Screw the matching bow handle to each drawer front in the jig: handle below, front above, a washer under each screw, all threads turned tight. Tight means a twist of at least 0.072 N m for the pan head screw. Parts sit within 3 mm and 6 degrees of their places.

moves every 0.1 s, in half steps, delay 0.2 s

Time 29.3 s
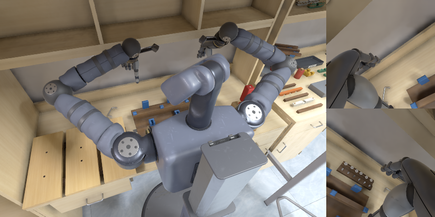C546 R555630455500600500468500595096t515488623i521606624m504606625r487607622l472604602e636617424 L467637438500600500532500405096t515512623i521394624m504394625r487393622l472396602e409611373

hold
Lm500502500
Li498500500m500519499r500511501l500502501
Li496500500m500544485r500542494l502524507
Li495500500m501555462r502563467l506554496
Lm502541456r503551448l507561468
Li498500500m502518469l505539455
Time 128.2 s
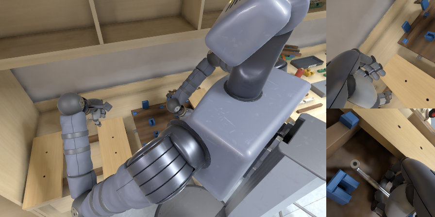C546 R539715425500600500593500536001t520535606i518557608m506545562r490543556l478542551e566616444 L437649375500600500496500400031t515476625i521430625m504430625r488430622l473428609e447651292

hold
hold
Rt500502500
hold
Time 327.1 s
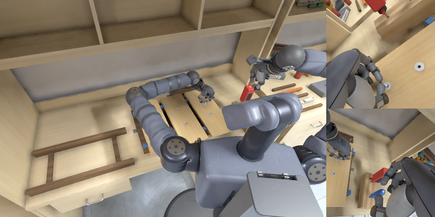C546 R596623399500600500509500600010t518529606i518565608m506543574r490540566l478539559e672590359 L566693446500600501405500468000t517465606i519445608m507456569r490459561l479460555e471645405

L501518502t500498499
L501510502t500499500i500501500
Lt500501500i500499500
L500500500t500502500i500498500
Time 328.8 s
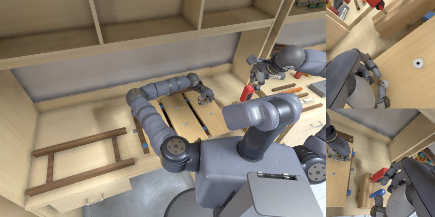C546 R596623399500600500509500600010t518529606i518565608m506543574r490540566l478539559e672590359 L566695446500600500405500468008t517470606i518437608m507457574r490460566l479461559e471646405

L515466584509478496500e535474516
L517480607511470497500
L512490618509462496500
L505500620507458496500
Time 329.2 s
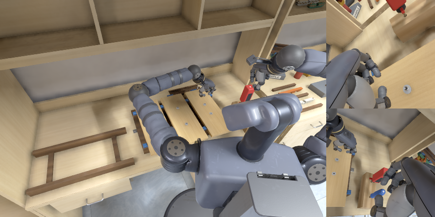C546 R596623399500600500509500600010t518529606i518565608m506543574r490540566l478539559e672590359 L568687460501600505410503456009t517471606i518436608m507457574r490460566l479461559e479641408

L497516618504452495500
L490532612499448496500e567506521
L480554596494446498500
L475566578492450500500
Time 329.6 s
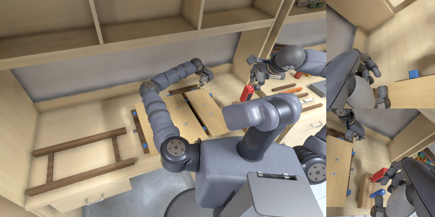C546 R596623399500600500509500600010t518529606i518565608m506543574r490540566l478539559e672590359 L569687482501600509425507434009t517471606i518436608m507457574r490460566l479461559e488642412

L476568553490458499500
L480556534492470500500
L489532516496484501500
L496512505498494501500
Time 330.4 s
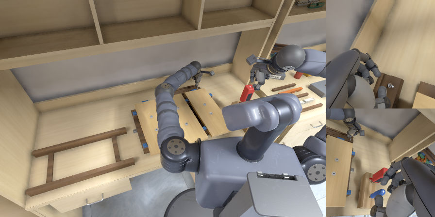C546 R596623399500600500509500600010t518529606i518565608m506543574r490540566l478539559e672591359 L563703501500600499460499408009t517471606i518436608m507457574r490460566l479461559e504648416

L505528497
L502522499501500498500
L500518500
L498516499
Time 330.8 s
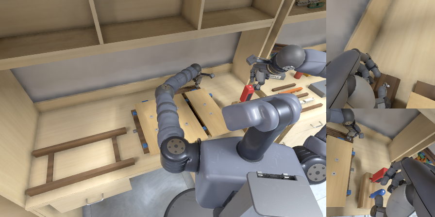C546 R596623399500600500509500600010t518529606i518565608m506543574r490540566l478539559e672591359 L564707500499600500460500408009t517471606i518436608m507457574r490460566l479461559e504651416

L500510500
hold
hold
Lt500496500i500505500
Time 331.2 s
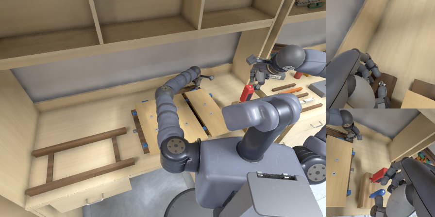C546 R596623399500600500509500600010t518529606i518565608m506543574r490540566l478539559e672591359 L564711500500600500460500408009t517471606i518436608m507457574r490460566l479461559e504653416

Lt500495500
Li500505500
Li501505500
Li501505500
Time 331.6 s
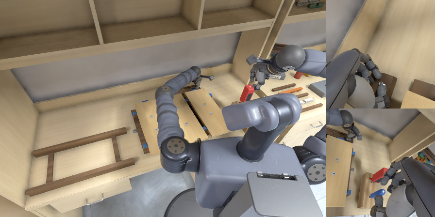C546 R596623399500600500509500600010t518529606i518565608m506543574r490540566l478539559e672591359 L564711500500600500460501408004t517467606i518440608m507457574r490460566l479461559e504653416

Lt500498500i501506500
Lt500497500i500505499
Lt500499500i500502499
Lt500499498i500503498m500500499r500500499l500500499
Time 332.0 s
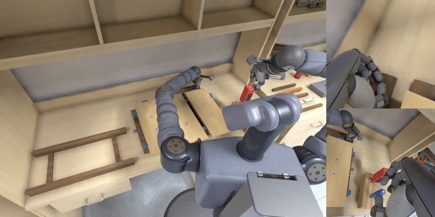C546 R596623399500600500509500600010t518529606i518565608m506543574r490540566l478539559e672591359 L564711500500600500460501408000t517465607i519445609m507457574r490460566l479461559e504653416

Lm500500497r500500497l500500498
Lt501497498i501504498l500500497
Lm500500497r500500497
Lm500500497r500499498l500499498
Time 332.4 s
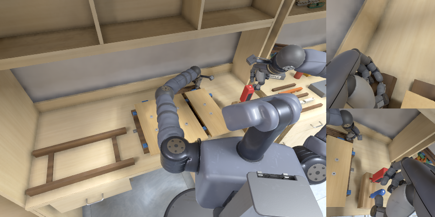C546 R596623399500600500509500600010t518529606i518565608m506543574r490540566l478539559e672591359 L564711500500600500460501408000t517465606i519446608m507456572r490460564l479461558e504652416

hold
hold
L500488500
L500478500
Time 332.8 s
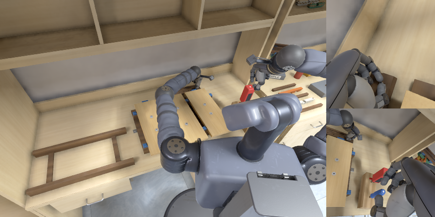C546 R596623399500600500509500600010t518529606i518565608m506543574r490540566l478539559e672591359 L564711500500600500460501408000t518465606i519446608m507456569r490459562l478460556e504652416

L500468500
L499464498e494476500
L502450486500504500500e484464497
L503440468500510500500
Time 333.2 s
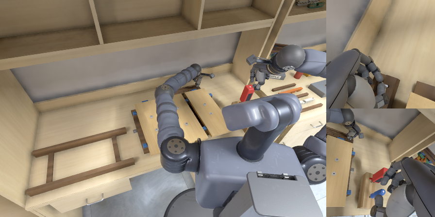C546 R596623399500600500509500600010t518529606i518565608m506543574r490540566l478539559e672591359 L564706500500600500460501408000t518465606i519446608m507456569r490459562l478460556e504651416

L506442437500520500500
L509450411500530500500
L511458397498534501500
L512460393498536499500e436474477
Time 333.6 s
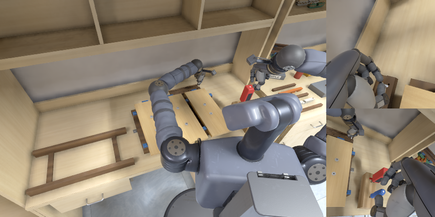C546 R596623399500600500509500600010t518529606i518565608m506543574r490540566l478539559e672591359 L565694491500600501450501413000t518465606i519446608m507456569r490459562l478460556e497643414

L513466391498536499500
L512470389498536499500
L512478387498536501500
L514484387498538501500
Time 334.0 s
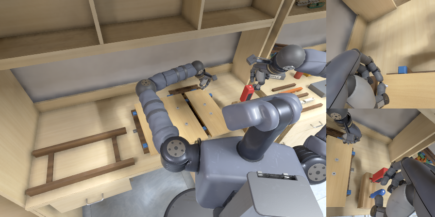C546 R596623399500600500509500600010t518529606i518565608m506543574r490540566l478539559e672590359 L568686468500600501430501429000t518465606i519446608m507456569r490459562l478460556e483638410

L514494387498538501500e471498485
L514498387498538499500e475500486
L512502393498536499500e477498487
L510508407498532499500
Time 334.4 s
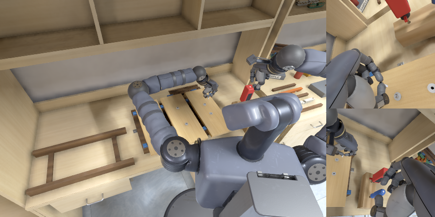C546 R596623399500600500509500600010t518529606i518565608m506543574r490540566l478539559e672590359 L570684445499600501414500450000t518465606i519446608m507456569r490459562l478460556e475638406

L507524440498520499500
L504540472498510499500
L502542492
L501532498
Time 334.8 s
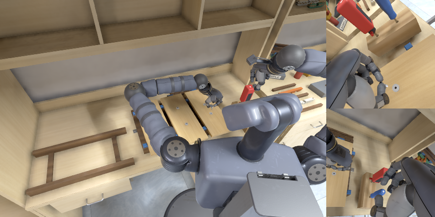C546 R596623399500600500509500600010t518529606i518565608m506543574r490540566l478539559e672590359 L572687428500600501406500467000t518465606i519446608m507456569r490459562l478460556e471638404

hold
L501504498
L500500500t499498499r500500499l501500499
hold
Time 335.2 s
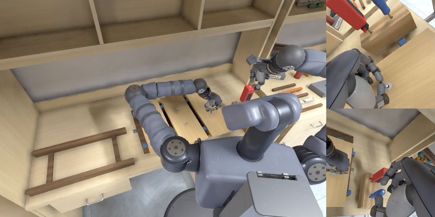C546 R596623399500600500509500600010t518529606i518565608m506543574r490540566l478539559e672590359 L572692428500600500405500468000t518465606i519446608m507456569r490459562l478460556e471642404

hold
hold
L500504500
L500508500
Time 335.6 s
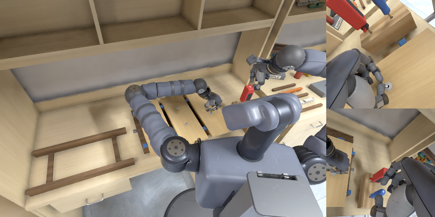C546 R596623399500600500509500600010t518529606i518565608m506543574r490540566l478539559e672590359 L572692428500600500405500468000t517465606i519446608m507456569r490459561l479460555e471642404

hold
L500502500
hold
hold
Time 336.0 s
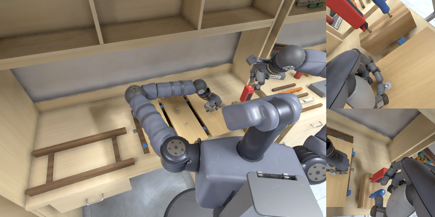C546 R596623399500600500509500600010t518529606i518565608m506543574r490540566l478539559e672590359 L572693428500600500405500468000t517465606i519446608m507456569r490459561l479460555e471643404

L500506500
L500514500
L500518500
L500518500t501498499i500502499
L500512500t500499500i500501500
Lt500501500i500499500
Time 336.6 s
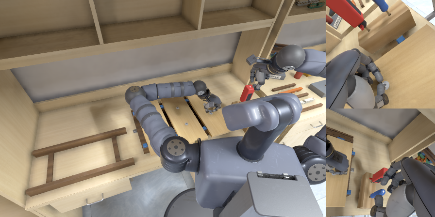C546 R596623399500600500509500600010t518529606i518565608m506543574r490540566l478539559e672590359 L572696428500600500405500468000t517465606i519446608m507456569r490459561l479460555e471644405

Lt500502500i500498500
Lt500504500i500496500
Lt500506500i499491499m500500503r500500502l500500502
Lt500503500m500500504
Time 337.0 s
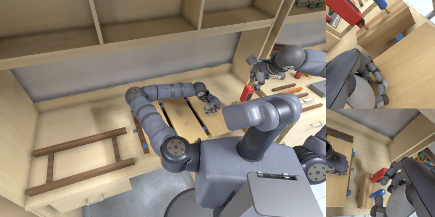C546 R596623399500600500509500600010t518529606i518565608m506543574r490540566l478539559e672590359 L572697428500600500405500468000t517466606i519445608m507456569r490459561l479460555e471645405

Lm500500504r500500503l500500503
hold
Lt501499500m499500502r500500502
Lr500500502l500501501
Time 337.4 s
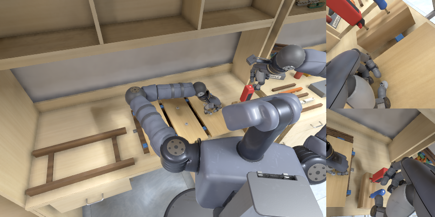C546 R596623399500600500509500600010t518529606i518565608m506543574r490540566l478539559e672590359 L572697428500600500405500468009t517470606i518437608m507457573r490459564l479460557e471645405

hold
Ll500501501
L500498500
L500486500
L500472500
L500460500
L498458499e501474498
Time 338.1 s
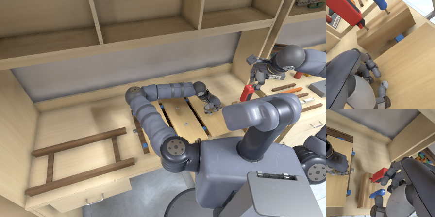C546 R596623399500600500509500600010t518529606i518565608m506543574r490540566l478539559e672590359 L572695428500600500405500468008t518470606i518436608m506457574r490459566l478461559e471643405

L500470500
hold
hold
hold
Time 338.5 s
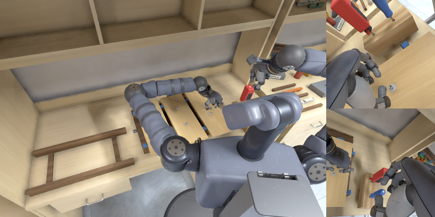C546 R596623399500600500509500600010t518529606i518565608m506543574r490540566l478539559e672590359 L572688428500600500405500468008t518470606i518436608m506457574r490459566l478461559e471640404

hold
R500494500 L500494500
R500486500e498490499 L500486500e500484500
R500476500e500478500 L500476500e500472500
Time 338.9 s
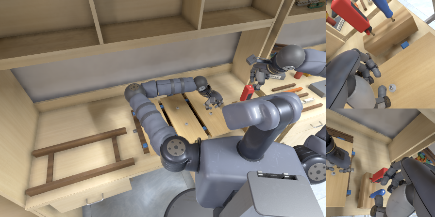C546 R596623399500600500509500600010t518529606i518565608m506543574r490540566l478539559e672590359 L572689428500600500405500468008t518470606i518436608m506457574r490459566l478461559e471640404

R501466498e500466500 L501466498e500464500
R501458498e500460500 L501458498e500460500
R500450500e498456499 L500450500e500456500
R500446500e496454499 L500446500e500454500
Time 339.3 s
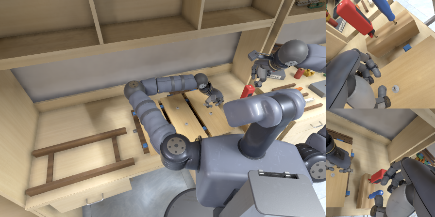C546 R596617399500600500509500600010t518529606i518565608m506543574r490540566l478539559e672584359 L572682428500600500405500468008t518470606i518436608m506457574r490459566l478461559e471633404

R500452500e498456499 L500452500e500454500
R500458500e500458500 L500458500e500458500
R500460500e500458500 L500460500e500458500
R500458500e500458500 L500458500e500458500
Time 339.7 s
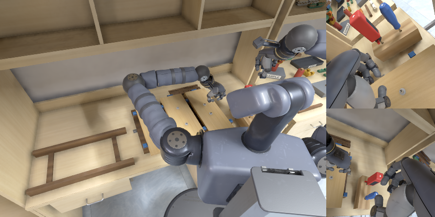C546 R596607399500600500509500600010t518529606i518565608m506543574r490540566l478539559e672576359 L572673428500600500405500468008t518470606i518436608m506457574r490459566l478461559e471625404

R500460500e500458500 L498458499e500458500
R501458498e500458500 L498458499e500458500
R501460498e500458500 L500460500e500458500
R500458500e500458500 L500458500e502458501
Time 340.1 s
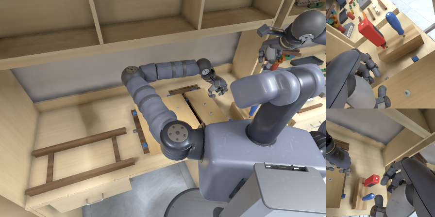C546 R596599399500600500509500600010t518529606i518565608m506543574r490540566l478539559e672567359 L572664428500600500405500468008t518470606i518436608m506457574r490459566l478461559e471616404

R500460500e500458500 L500458500e502458501
R500458500e500458500 L500458500e500458500
R498456499e500458500 L500458500e500458500
R500458500e500458500 L500460500e500460500
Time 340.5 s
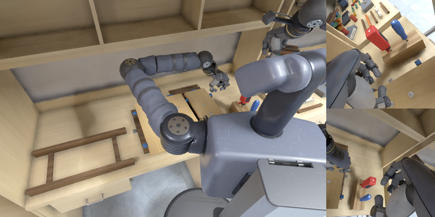C546 R596589399500600500509500600010t518529606i518565608m506543574r490540566l478539559e672556359 L572654428500600500405500468008t518470606i518436608m506457574r490459566l478461559e471605404

R500460500e500458500 L500460500e500460500
R500458500e500458500 L500456500e500458500
R500458500e500458500 L501458498e500458500
R501458498e500458500 L501458498e500458500
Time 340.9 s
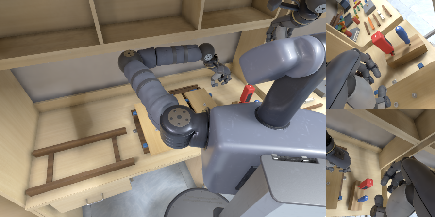C546 R596581399500600500509500600010t518529606i518565608m506543574r490540566l478539559e672549359 L572646428500600500405500468008t518470606i518436608m506457574r490459566l478461559e471598404

R501458498e500458500 L500458500e500458500
R500458500e500458500 L500458500e500458500
R500460500e499458502 L500460500e500458500
R500464500e501458502 L500464500e500460500
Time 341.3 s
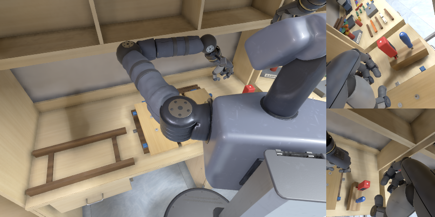C546 R596572399500600500509500600010t518529606i518565608m506543574r490540566l478539559e672540359 L572637428500600500405500468008t518470606i518436608m506457574r490459566l478461559e471589404

R500474500e502464501 L500474500e500466500
R500484500e502478501 L500484500
hold
L500498500
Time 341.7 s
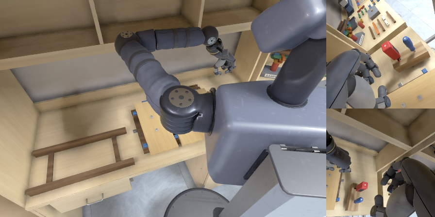C546 R596564399500600500509500600010t518529606i518565608m506543574r490540566l478539559e672531359 L572629428500600500405500468008t518470606i518436608m506457574r490459566l478461559e471580404

hold
hold
hold
Li500500501
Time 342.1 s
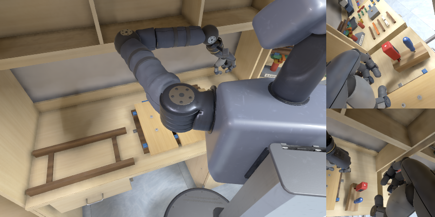C546 R596564399500600500509500600010t518529606i518565608m506543574r490540566l478539559e672531359 L572629428500600500405500468008t518470606i518436608m506457574r490459566l478461559e471580404

Lt500504505i499495507m500500505r500501502
Lt500515515i498482516m499496522r499502516l501503506
Lt500529518i500468516m498474544r498488541l501498529
Lt499533511i503466507m499451543r497458552l497472547
Lt498526502i502478500m499442526r498434537l492443538
Lt498514499i503490499m500467509l492444516
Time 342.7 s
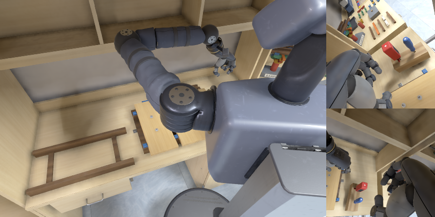C546 R596564399500600500509500600010t518529606i518565608m506543574r490540566l478539559e672531359 L572629428500600500405500468035t518485621i516416624m505452599r490461585l480464569e471580404

Lt498507499m500481500l496464497
Lt499503499m500493499r500491498l500483493
Ll501491495
L502500499498498499500t500492501i500505501m500505500r500504499l501508504
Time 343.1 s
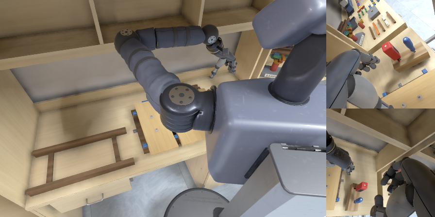C546 R596564399500600500509500600010t518529606i518565608m506543574r490540566l478539559e672531359 L572629428500600500405500468096t516511623i520395624m504399626r487397623l471404607e471580404

L509500496494494492500t500484501i500512501m500512500r500512500l500507504
L517502492486490483500m500512500r500512500
L526504489478484475500t500494500i501507499m500511500r500505500l500503501
L533506487473478469500t500498500i501500499m500505500r500505500l500504502
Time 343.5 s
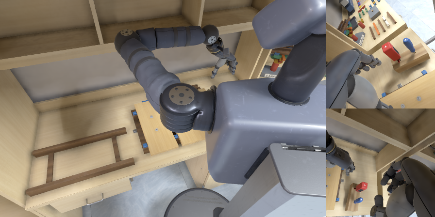C546 R596564399500600500509500600010t518529606i518565608m506543574r490540566l478539559e672531359 L574629427504600497406503465081t515500624i520405627m504403625r487403622l472405607e470582404

L535510487471476464500i500502499m500504500r500504500l500503501
L534512489469476464500i500502500
L535516494467476463500
L535522495467476461500l501501500
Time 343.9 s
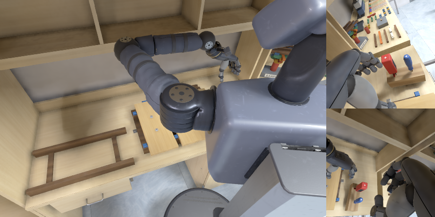C546 R596564399500600500509500600010t518529606i518565608m506543574r490540566l478539559e672531359 L580630424525595482413513452072t515497624i521409625m504410625r487409622l472408608e469588404

L534528499469476462500l501500500
L530532505469476464500e502554492
L528538510469476464500l500499500
L527546516467474463500l500501500
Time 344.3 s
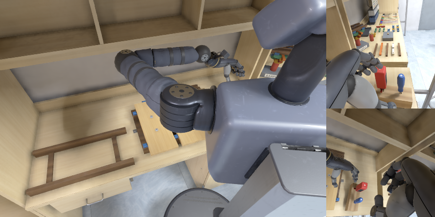C546 R596564399500600500509500600010t518529606i518565608m506543574r490540566l478539559e672531359 L589634423553578468429521433070t515496624i521411626m504411625r487410622l473409608e468600402

L526554526467474463500l499500500
L520562537469476464500e526548497
L515562540474478467500l500499500e528512512
L509558542479480473500e533506516
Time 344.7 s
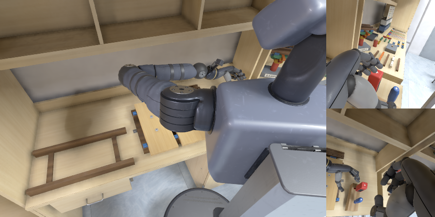C546 R596563399500600500509500600010t518529606i518565608m506543574r490540566l478539559e672531359 L596642426577552464448520417070t515496624i521411626m504411625r487410622l473409608e470614400

L510558536479484473500e536522511
L512568543475480472500e547548503
L515574548472478469500
L521570542475480470500
